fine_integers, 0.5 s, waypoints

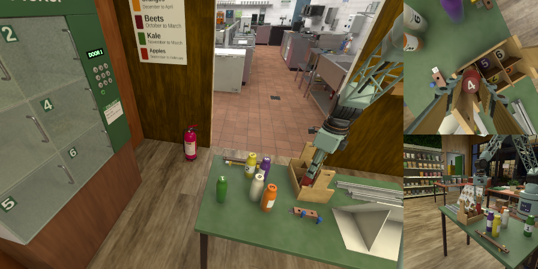R 783 -142 176, 0 0 -100, 82 -58 0, 40. Base. Camera 65 231 814, 79 20 -57, 24 -97 0
78344,-14227,17575,27912,14405,2,4005,0,0,0

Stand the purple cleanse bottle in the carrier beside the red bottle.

78373,-14225,17766,27839,14568,-25,5546,1,-4,0
